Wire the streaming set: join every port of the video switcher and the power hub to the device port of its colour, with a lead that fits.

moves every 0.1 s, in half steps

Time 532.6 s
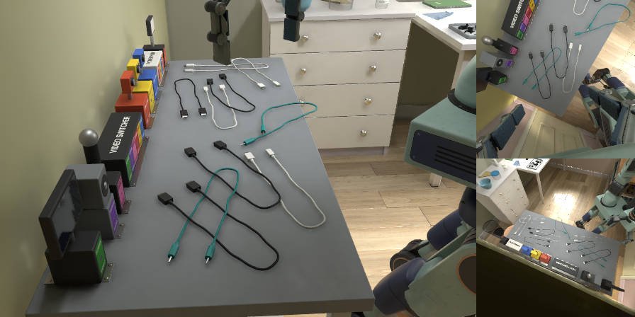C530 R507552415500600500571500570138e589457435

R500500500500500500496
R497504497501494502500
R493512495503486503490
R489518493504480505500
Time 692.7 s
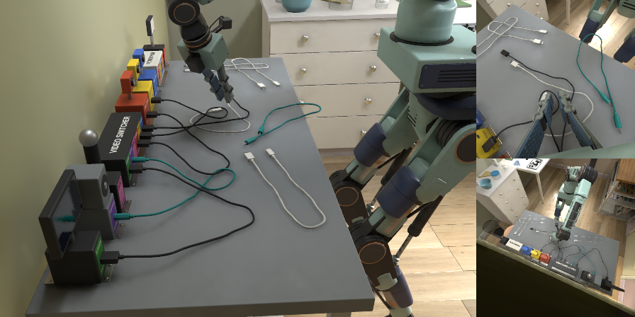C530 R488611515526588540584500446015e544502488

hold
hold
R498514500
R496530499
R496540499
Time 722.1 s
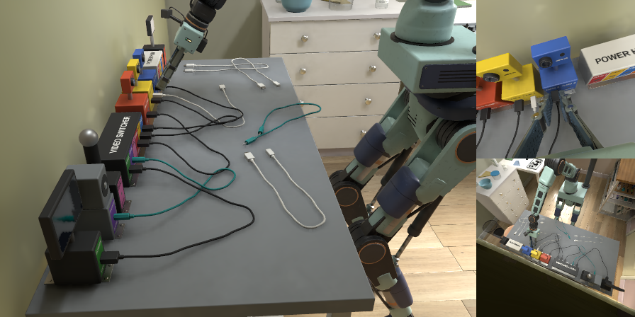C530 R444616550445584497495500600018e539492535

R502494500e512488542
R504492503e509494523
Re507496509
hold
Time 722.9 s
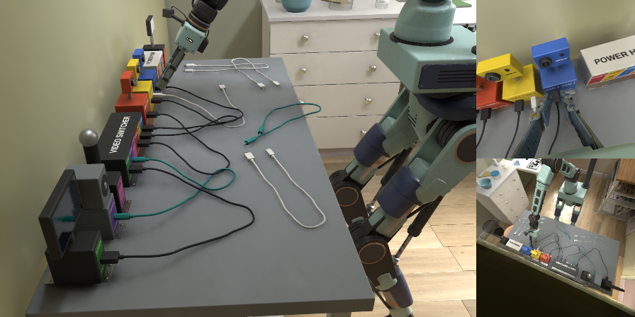C530 R444615551443582497495500600027e540491539

hold
hold
hold
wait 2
R506488499
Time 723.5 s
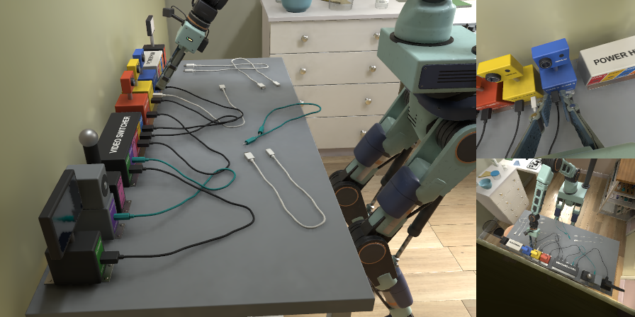C530 R444615551443582497495500600024e540491539

R516472500
R528456502500506502500
R538454501500512502500
R538470501500516502500e526464455
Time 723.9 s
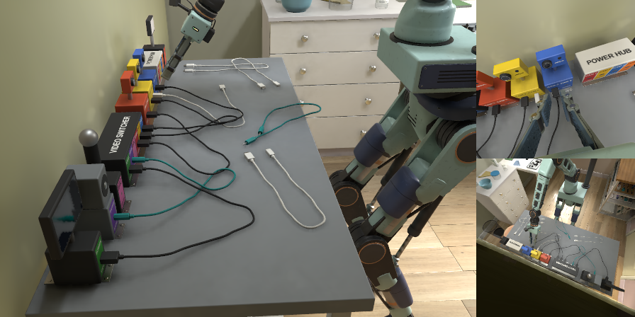C530 R449606551442582500500500600024e547483538

R526484504501520504500e509484417
R516488502501522506500e505492420
R522494503501526508500e504500414
R525500508503532510500e502512395
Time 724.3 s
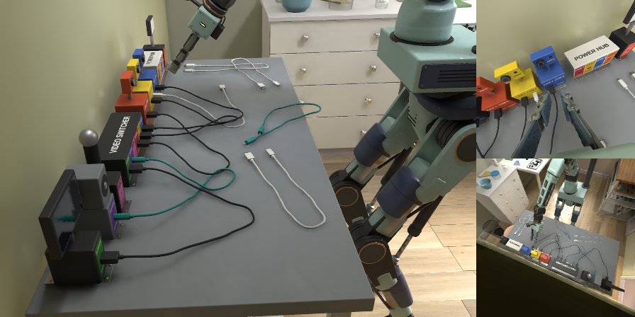C530 R455604552440579509516500599024e548481521

R524502503505534511500e502526383
R522502505505534511500e506534386
R521502507505536511500e508538394
R522502505505536509500
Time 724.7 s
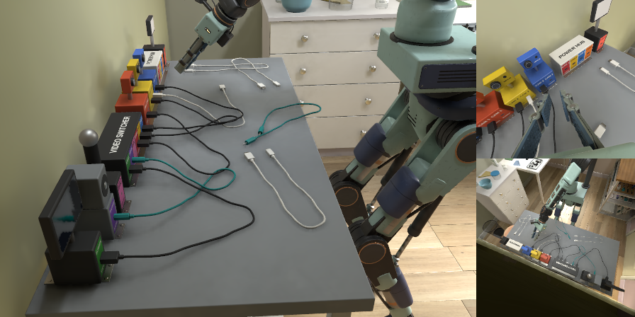C530 R460604553438574527540500591024e550487497

R522502505505536507500
R522502505503536505500
R522502505502536500500
R522502505500536498503
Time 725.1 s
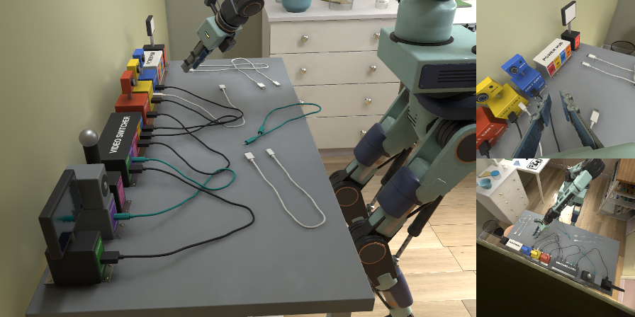C530 R465604554445571544563500577024e553494483

R522504505497534495500
R520504505495534495500
R521502507493534495500
R519502507493534493500
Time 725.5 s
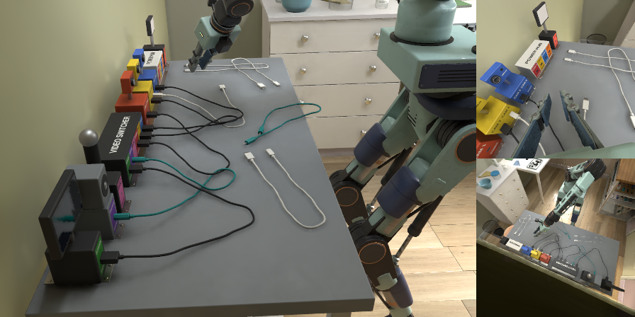C530 R469605555459574553579500561024e553495482

R519502509491534493500
R521504509491534495500
R525506509490532497500
R531510510490532497500
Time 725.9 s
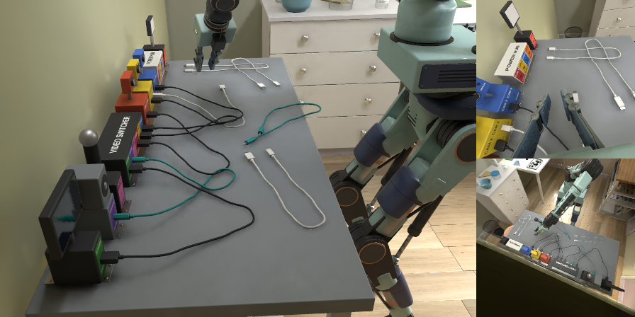C530 R474606557478580557593500536027e550495485

R541522512494528497500
R546530514496524499500
R541530512498514500500
R531524510
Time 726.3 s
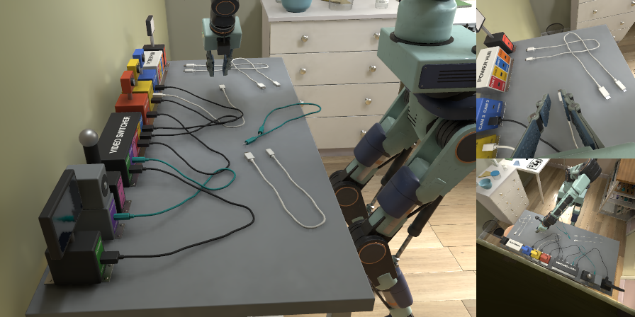C530 R483611560489582557598500519027e548497486

R516514504
hold
hold
hold
hold
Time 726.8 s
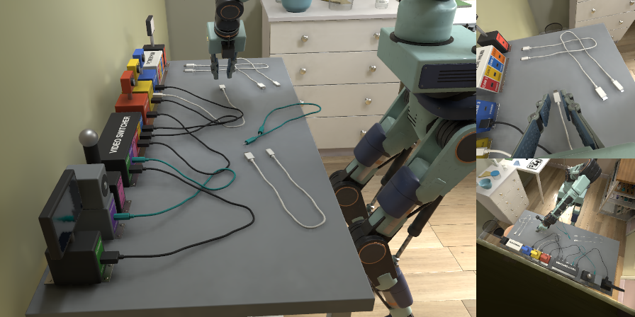C530 R485613560489582557598500519027e548497485

R500512502500502500497
R498524502498502500500
R495534503
R495536503
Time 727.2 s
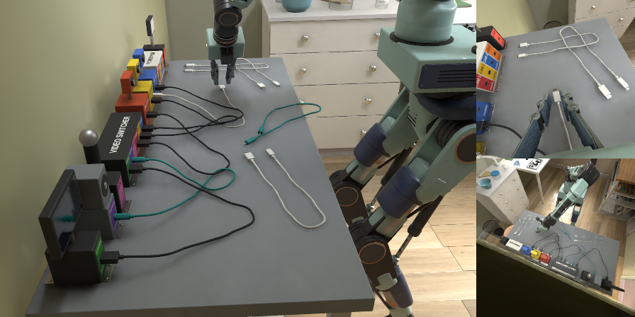C530 R485619561490582556598500518024e546500486

R498532502500500498500
R500524500
R500512502
hold
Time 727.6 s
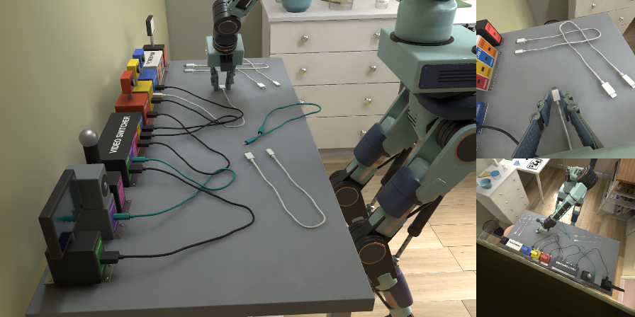C530 R484623561490582556598499518024e543504486

R500502500500500500476
hold
hold
hold
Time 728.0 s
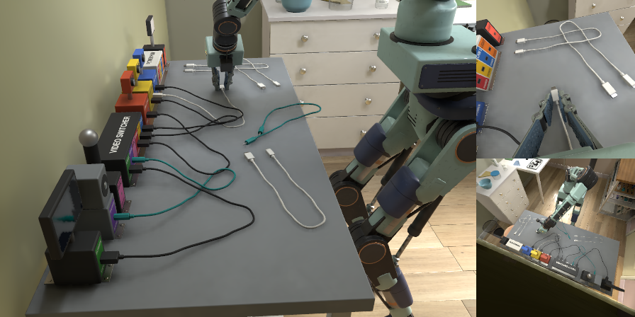C530 R484623561490582556598499518015e543504486

hold
hold
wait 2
R500482502
R500460502
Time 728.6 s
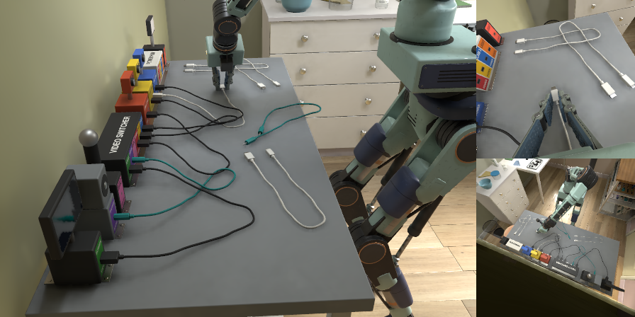C530 R485621561491582556598499518015e544503486

R498432502498496500500e526446518
R493418505500490500500e533436523
R484432512500480500500
R477460519500470500500
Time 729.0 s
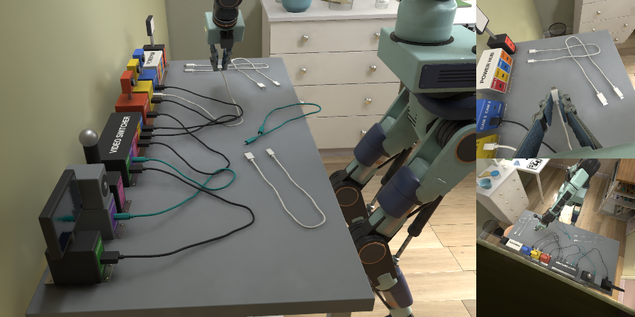C530 R483606562486583555597499526015e550491490

R472482524500462500500
R472494524500462500500
R473498522500462502500
R473500521500462502500
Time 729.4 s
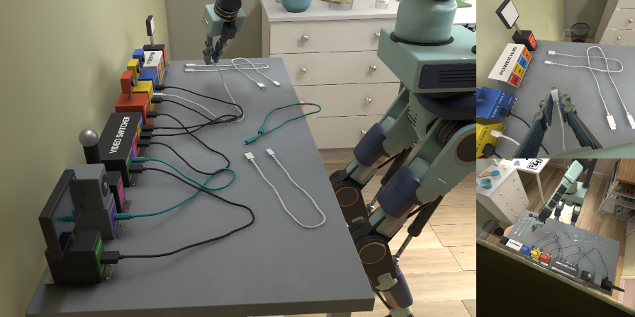C530 R477604568471582549585499552015e551485500

R473500522498462500500
R473500522498462500500
R473500522498462500500
R475500523498462500500
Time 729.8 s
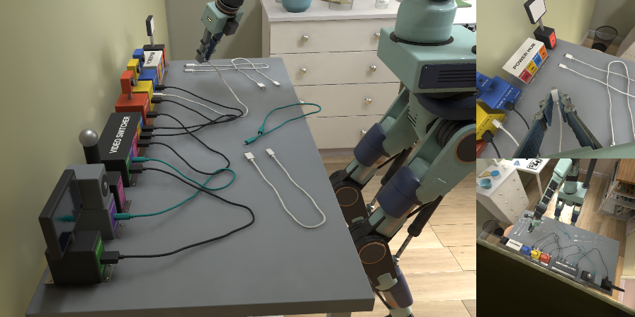C530 R471604572459583538567499574015e550481515

R472500524498462502500
R473500522498462502500
R473500522500462500500
R473498522500462500500
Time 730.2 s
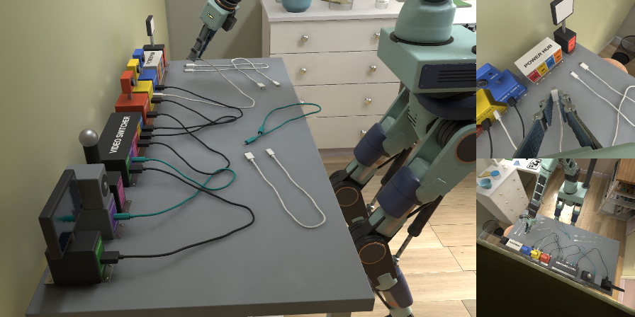C530 R465604578450583525543499590015e552478538

R475500523498462500500
R472502524498462500500
R472504524498462502500
R469508522498462502500
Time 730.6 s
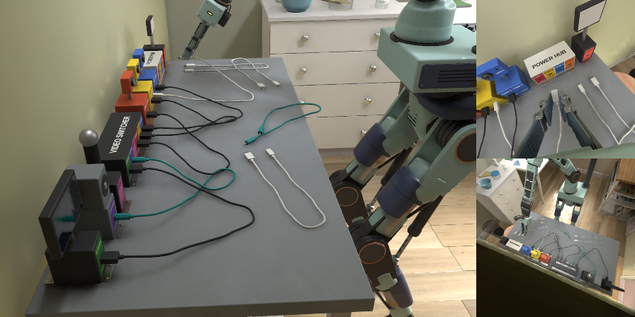C530 R459605583445583509515499599015e558483566

R465524521498468502500
R459542517498476502500
R463552505498488502500
R468550500
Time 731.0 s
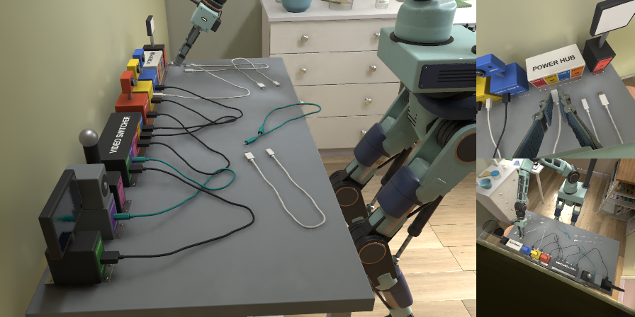C530 R451612586444583498497501600015e559500586

R476532497
R484512498
hold
hold
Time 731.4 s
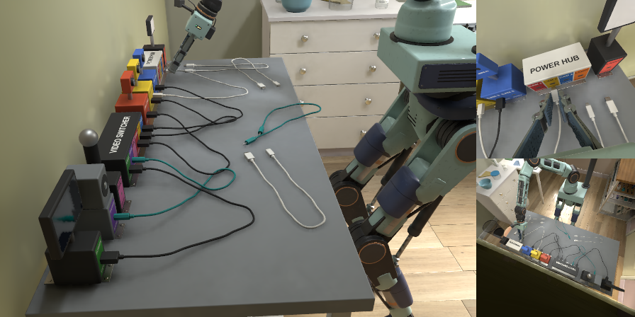C530 R447616586444583498498501600015e556504585

hold
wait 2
R494500499502498502500
R488498500501496504500
R488498500
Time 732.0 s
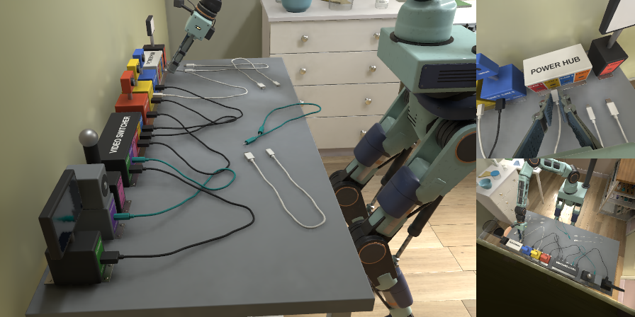C530 R446616586443582498497500600015e555504585

R490498501
R488498500
R486498498
R480496499
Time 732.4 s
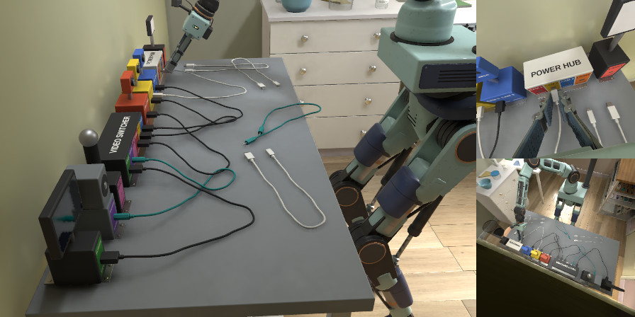C530 R445616586443582498496500600015e555506586

R474496498
R468494498
R464494499
R464494499
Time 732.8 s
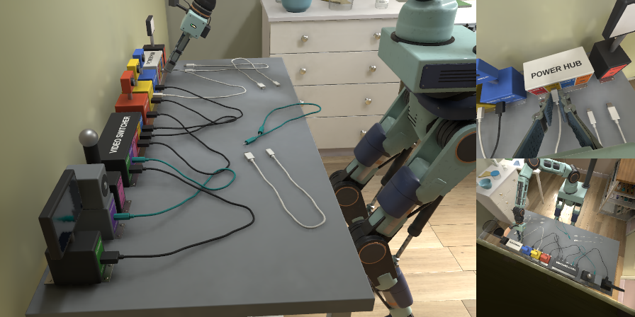C530 R444616586446584497496500600015e554507586

hold
hold
hold
hold
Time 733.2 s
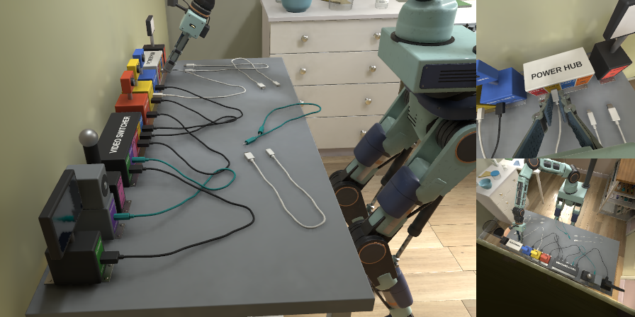C530 R443616586446584497495500600015e554508586

hold
R470494498
R470494498501500508500
hold
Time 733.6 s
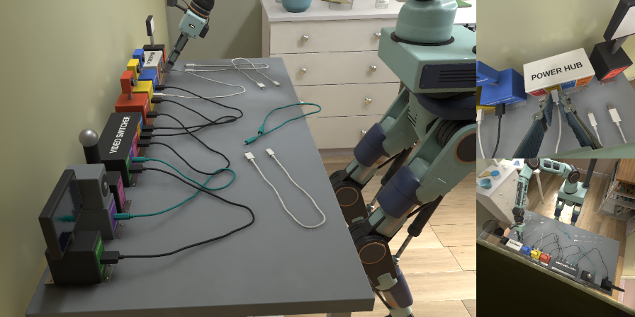C530 R443616586446584497496500600015e553508586

R474494498
R486494498
R498494500
R502494500
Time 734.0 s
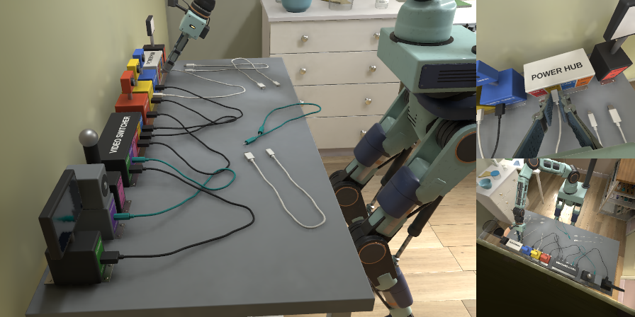C530 R443616586445583498496500600015e554506586

R504492499
hold
hold
hold
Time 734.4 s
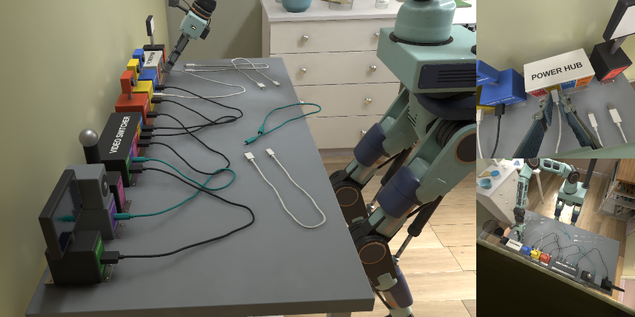C530 R443616586443582498496500600015e554506585

R502492500500500502510
R500492500500500502507
hold
hold
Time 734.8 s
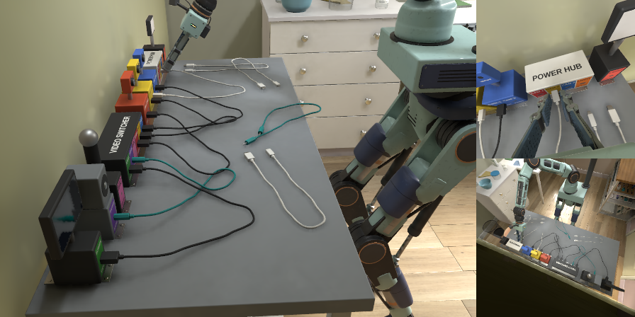C530 R443615586443582498496500600022e554506585

hold
hold
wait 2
R506488499
R516474502e521482509
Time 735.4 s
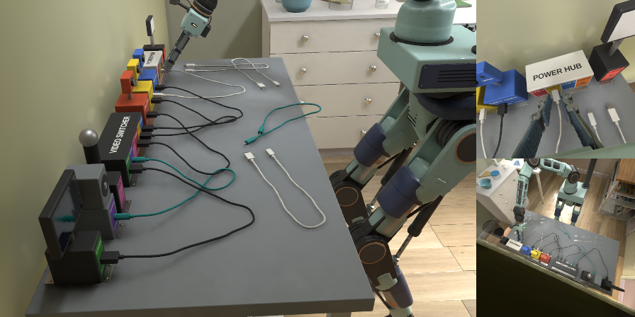C530 R444613586443582498496500600022e555505585

R529456508
R542450518
R549468539
R552498562
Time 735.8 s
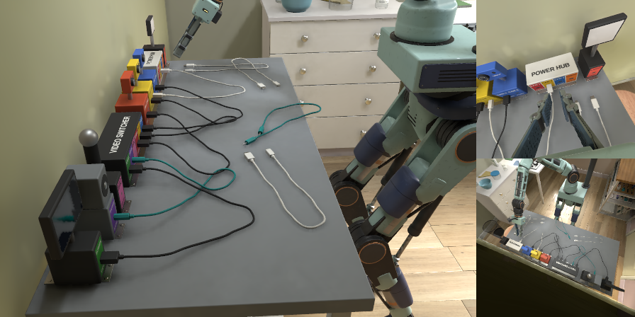C530 R453605592443582498496499600022e565498589

R546528565
R537540558
R525536540
R517526525
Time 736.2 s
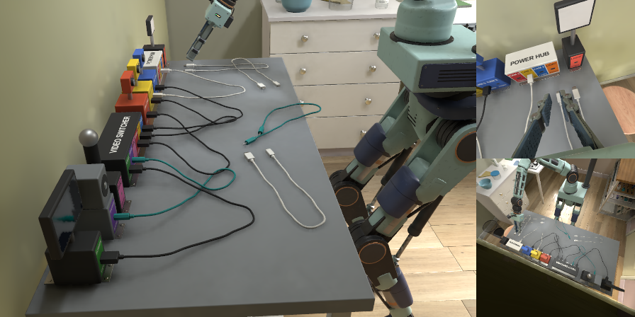C530 R460613603443582498496500600022e572504598

R507514509
hold
R500500502
hold
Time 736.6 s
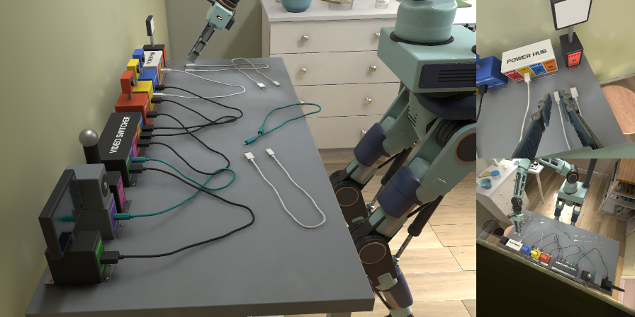C530 R461614604443582498496500600022e572505599

hold
hold
R496510499500502498497
R492522499
R488534496498502498500
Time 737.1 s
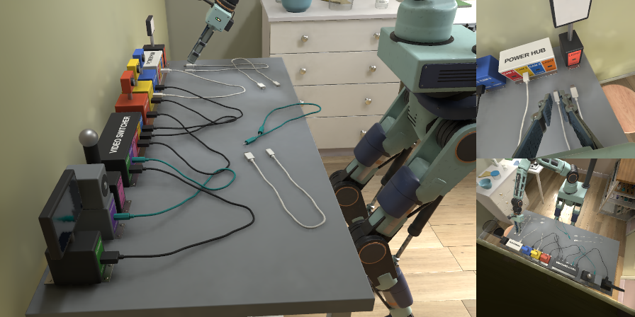C530 R460616604443582498497500600019e570506598

R490538499498504498500
R494532499
R498524498
R500512500
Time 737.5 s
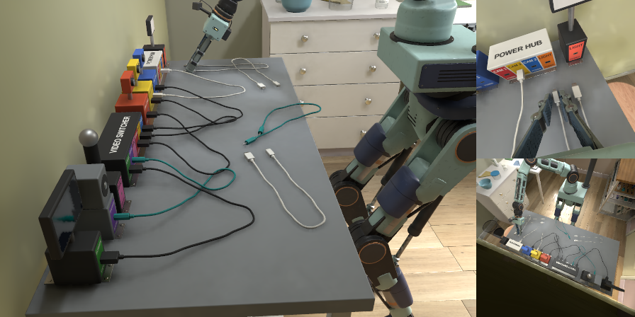C530 R459623603444583499498501600019e566510598

R500504500
hold
R500504500500500498481
hold
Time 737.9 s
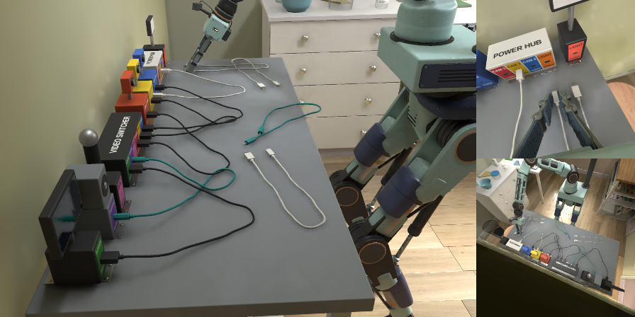C530 R459623603444583499498500600017e566510597

hold
hold
hold
hold
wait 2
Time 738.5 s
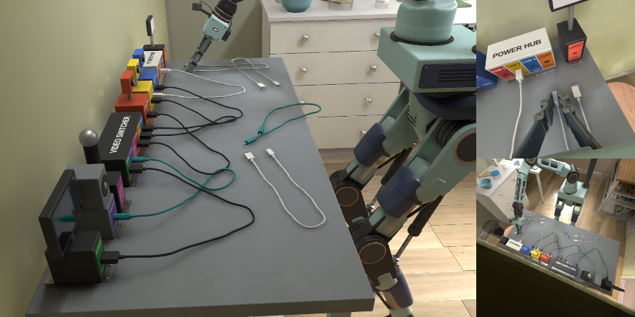C530 R459623604444583499498500600011e566510597

R500486498
R500466498
R500438498
R499424490
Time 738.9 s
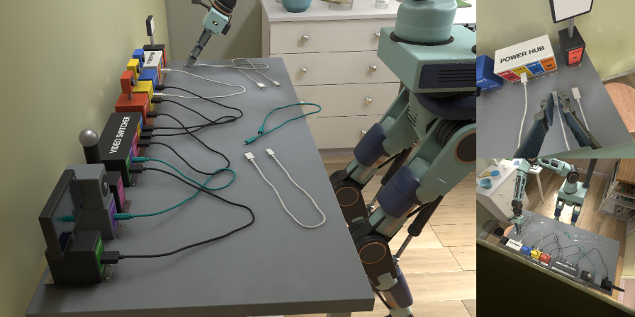C530 R459616603445583499499500600011e568505597

R497428463
R495446437e499450464
R490470414500498500500
R491492406
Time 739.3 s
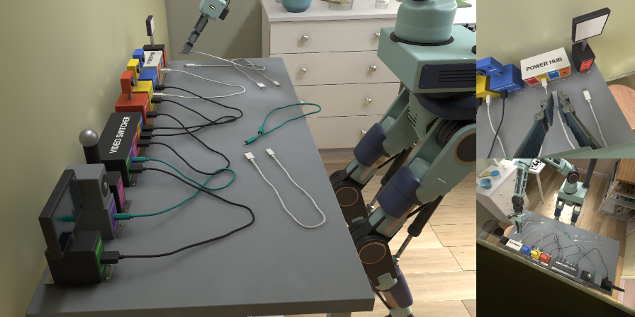C530 R458604594445583499498500600011e568495589

R491500402
R491502404
R489506404
R486512411
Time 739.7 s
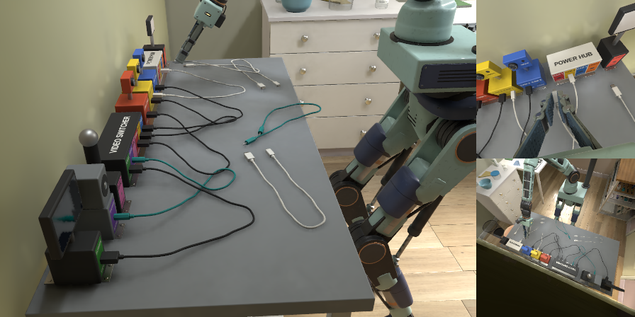C530 R455605569445583498497500600011e559487572

R480530439
R473548464
R470554484
R473542494
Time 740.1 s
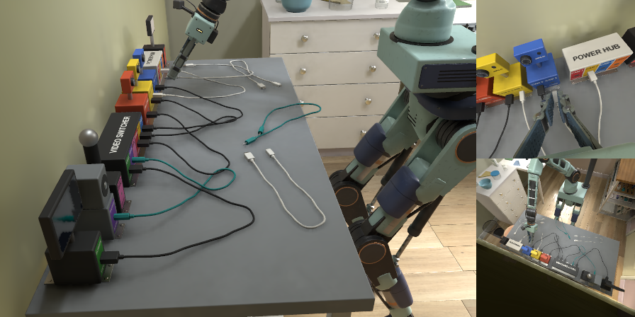C530 R450613560445583498497501600011e549490562

R480522499
R486508500
hold
hold
